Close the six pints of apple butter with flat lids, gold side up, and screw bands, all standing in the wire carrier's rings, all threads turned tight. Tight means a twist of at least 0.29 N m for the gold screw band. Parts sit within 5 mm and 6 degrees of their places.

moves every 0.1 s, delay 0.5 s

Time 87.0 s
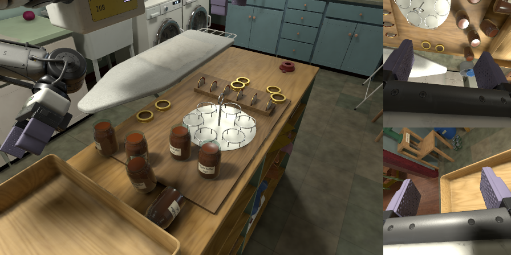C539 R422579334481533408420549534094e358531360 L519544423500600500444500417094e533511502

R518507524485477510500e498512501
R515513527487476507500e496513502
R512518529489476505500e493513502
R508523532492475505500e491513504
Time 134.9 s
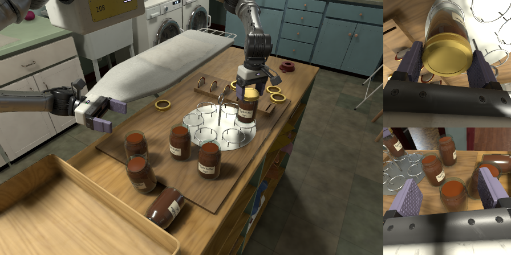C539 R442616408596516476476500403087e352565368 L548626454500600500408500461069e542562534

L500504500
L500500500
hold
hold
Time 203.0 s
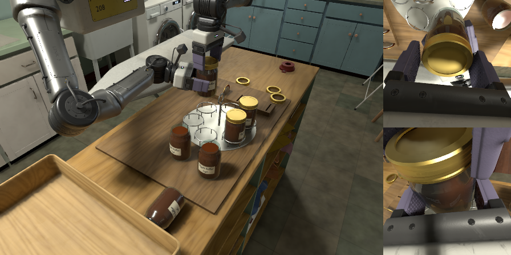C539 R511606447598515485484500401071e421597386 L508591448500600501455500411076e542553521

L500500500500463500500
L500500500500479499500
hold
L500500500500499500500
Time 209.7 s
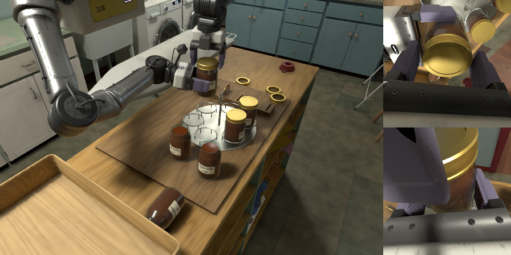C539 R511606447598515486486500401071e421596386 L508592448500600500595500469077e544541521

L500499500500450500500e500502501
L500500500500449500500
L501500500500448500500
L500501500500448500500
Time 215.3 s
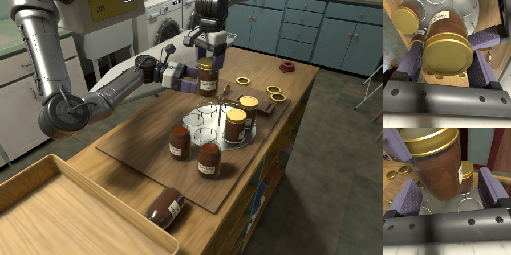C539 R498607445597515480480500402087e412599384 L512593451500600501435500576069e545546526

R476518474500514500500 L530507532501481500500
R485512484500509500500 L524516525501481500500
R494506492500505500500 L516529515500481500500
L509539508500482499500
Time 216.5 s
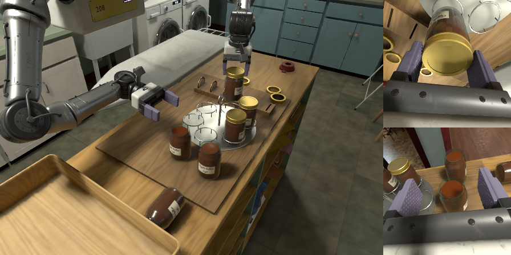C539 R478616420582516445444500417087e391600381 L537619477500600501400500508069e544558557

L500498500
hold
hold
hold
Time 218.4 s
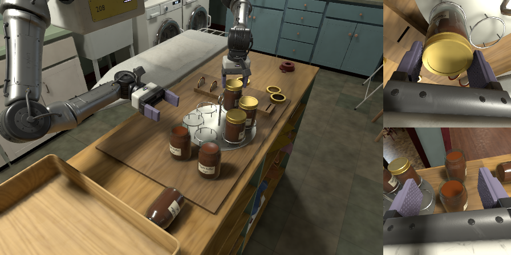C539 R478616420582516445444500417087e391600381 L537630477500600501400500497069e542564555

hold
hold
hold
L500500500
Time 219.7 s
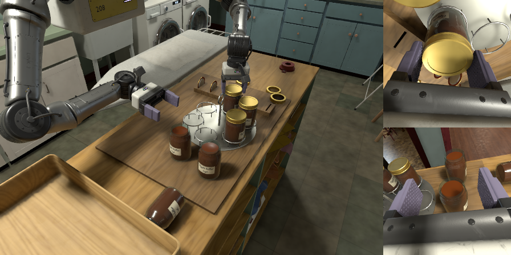C539 R478616420582516445444500417087e391600381 L537634477500600501400500497070e542566555

L500492501
L500487504500498500500
L499483508500494500500
L498483516500490500500
L497488524500485500500
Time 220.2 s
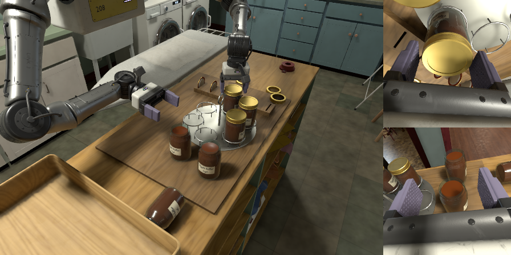C539 R478616420582516445444500417087e391600381 L537633477500600501400500497079e542565555

L496494530500482500500e497492529
L495499532500480500500
L496503531500480500500
L496509530500480500500
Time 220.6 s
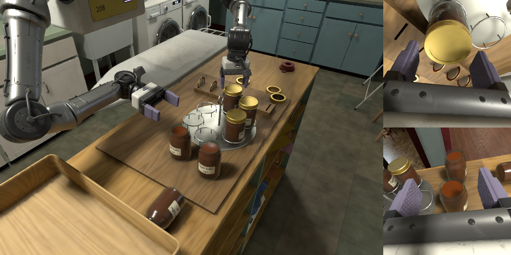C539 R478616420582516445444500417087e391600381 L536627480500600501401500490079e542563559

L496514528500479500500
L496518527500479500500
L497520526500480500500
L497521525500480500500
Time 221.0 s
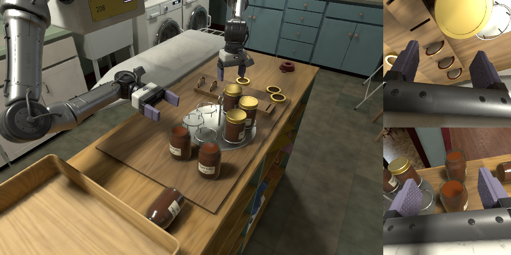C539 R478616420582516445444500417087e391600381 L535626493500600501407500463079e540560572

L497520520500480500500
L498518514500482500500
L499514508500485500500
L500510504500490500500
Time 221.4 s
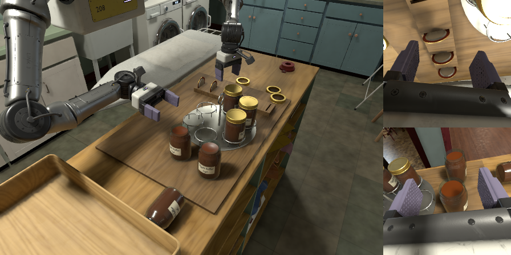C539 R478616420582516445444500417087e391600381 L533633504500600501422500437079e536562582

L500505501500495500500
L500502500500498500500
hold
hold
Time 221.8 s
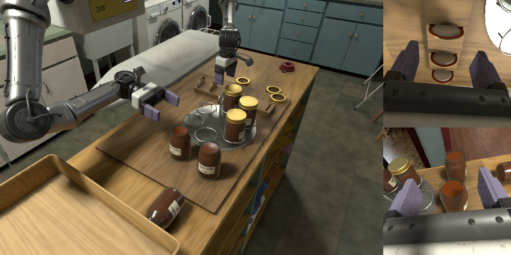C539 R478616420582516445444500417087e391600381 L532640511500600501439500421079e533564586

hold
hold
L500501500
hold
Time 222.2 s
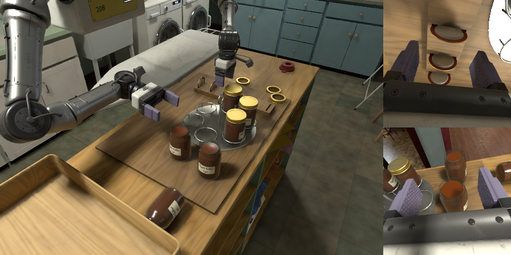C539 R478616420582516445444500417087e391600381 L532642511500600500445500417079e532565587

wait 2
R501505499
R503512498
R506523496
R509533495 L500501500
R511542493 L500504500
R513546492e508508509 L500509500
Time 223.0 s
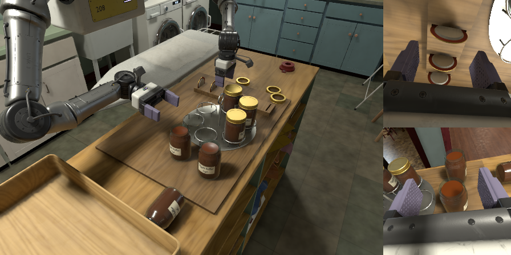C539 R478617420582516445444500417087e391600381 L532642511500600500445500417079e532565587

R513544491e510507509 L500516499
R513538491e510507509 L500522499
R510529493 L500524500
R508520494 L500521500
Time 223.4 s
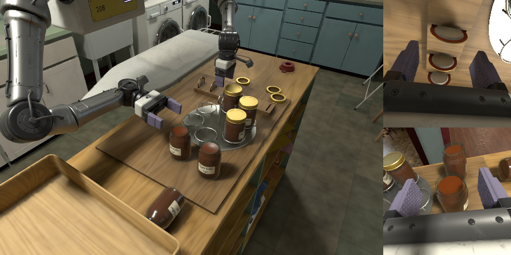C539 R481627418582515445444500417087e392602384 L532642511500600500445500417079e532566587

R506511496 L500513500
R504505497 L500507499
hold
L500501500
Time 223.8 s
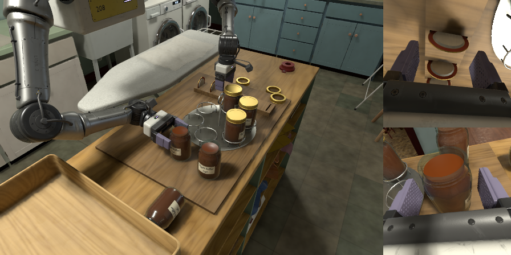C539 R486643415582515445444500417087e395605387 L532648511500600501445500417079e532568585

R500500500500500500472 L500500500499500500472
hold
hold
hold
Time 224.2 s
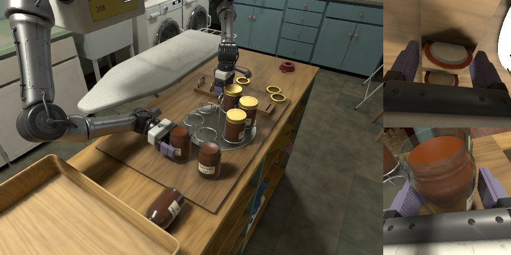C539 R489649413582515445444500417087e397606389 L532655511500600501445500417079e531571583

hold
hold
hold
hold
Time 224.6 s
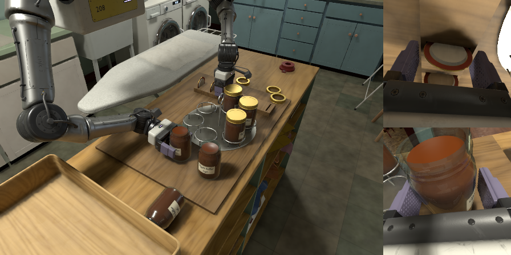C539 R489649413582515445444500417081e397606389 L532655511500600500445500417079e531571584

hold
hold
hold
R500497500 L500497500
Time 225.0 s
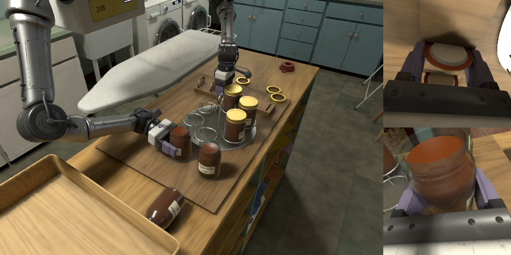C539 R489649413582515445444500417072e397606389 L532655511500600500445500417062e531571584

R501492501 L500492500
R504481505500498500500 L500484500500499501500e503490503
R508472510500496500500 L500477499499498502500e503486506
R515464519500493499500 L500471498497495505500
R520460528500490499500 L498468497495492508500
R524458535500487499500e522492495 L497467493493490511500
R525458537500486500500e526491496 L497467486492489513500
R525458537500485500500e528491498 L496468479492488515500
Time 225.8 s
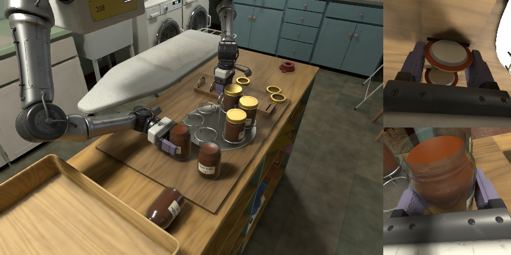C539 R489644415583516446446500416072e397604387 L532650511499600499446499416062e532568585

R525458537500486499500e530491500 L495470475493488516500
R524460536500487499500e530490501 L494471472494488516500
R521464532500488499500e529490502 L494471472494488516500
R515473523500491499500 L494472473494488516500
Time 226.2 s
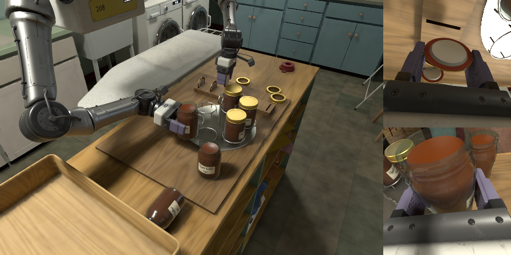C539 R497629427590516459459500409072e405601385 L531637509488599491457486411062e532562589

R509483514499494499500 L494472473495489517500
R504492507 L494471472496490517500
R502497502500499500500 L495470472496490517500
L495470473497490518500
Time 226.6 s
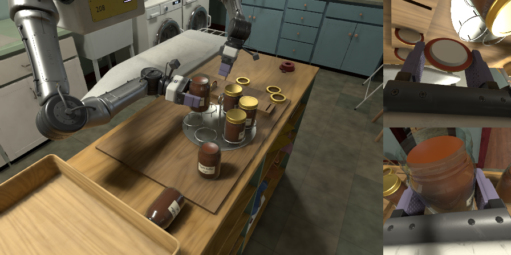C539 R507612442596516478477500403072e418597385 L529624498469592478478470407062e534561587

L495471473497491518500
L495470473497491518500e505501485
L495470473498491519500
L495470473498492519500
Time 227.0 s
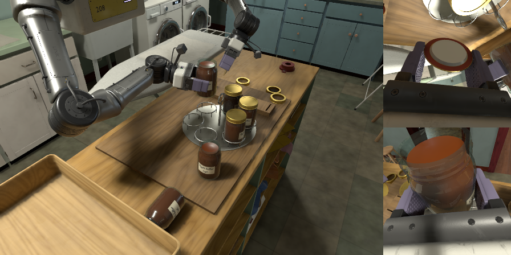C539 R511606447598515485485500401072e421596386 L527612487452581466501461408062e536562582

L495470473498493519500
L495470473499494519500
L495470474499494520500
L494473474499495520500
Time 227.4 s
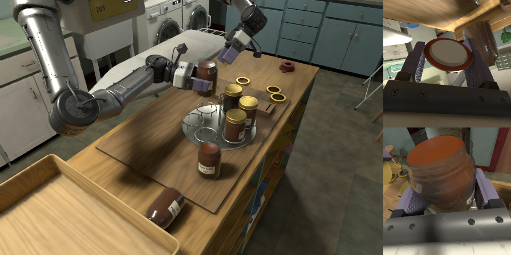C539 R511606447598516485485500401072e421596386 L524600476439565455523461411062e538563576

L491479476500495520500
L486487478500496520500
L481495480500497520500
L478501481500497520500e494519487
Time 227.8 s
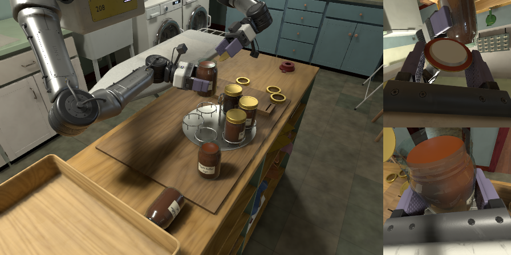C539 R511606447598516485485500401072e421596386 L522589466429548449540467414062e539565570

L478504483501498519500e490525487
L480506486501499516500e486530488
L483508488500499512500
L490506492500500507500
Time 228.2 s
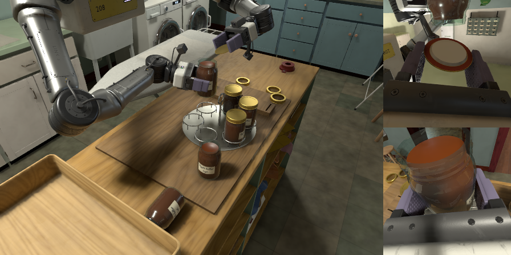C539 R511606447598516485485500401072e421596386 L519580456422526443553481418062e539570562

L496504496
L498502499500500500500
hold
L500500500
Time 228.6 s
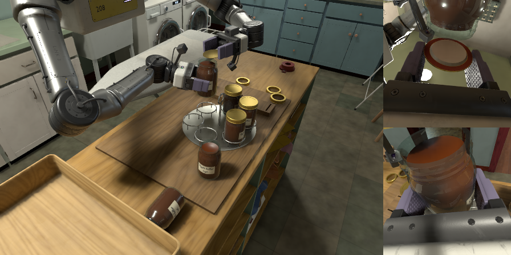C539 R511606447598516485485500401072e421596386 L509581448419504441559498419062e533582556

hold
hold
hold
L500501500499500501500
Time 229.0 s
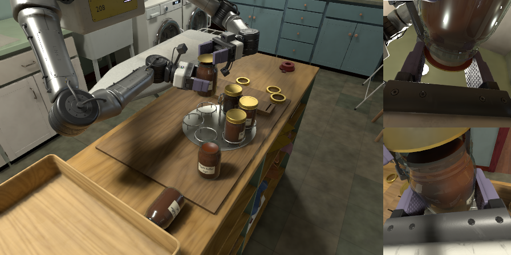C539 R511606447598516485485500401072e421596386 L507583447419500441559500419062e533584555

L501503500e494509499
L501505500499500502500e492512499
L500507500e493511499
L500506500e495507499
L500504500500500500511
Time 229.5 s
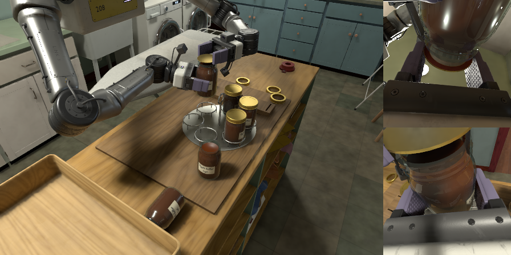C539 R511606447598516485485500401072e421596386 L507583447419500441559500419062e533584555

hold
hold
hold
hold
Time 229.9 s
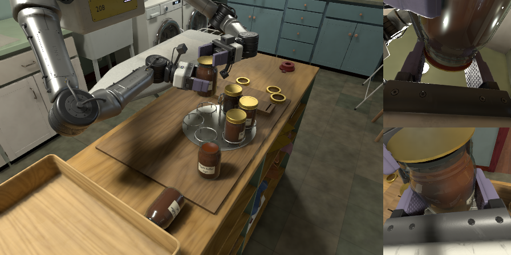C539 R511606447598516485485500401072e421596386 L507585447419498441559500419062e530588554

hold
L502498501
L505496503501500499500
L512494508503500497500
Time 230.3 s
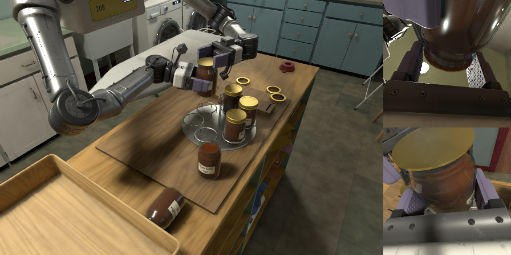C539 R511606447598516485485500401072e421596386 L507586447419498441559500419073e529589554

L520495513506500495500
L528500520509500492500
L534506523512500489500
R500499500 L537516525514499487500
L537523524515499487509
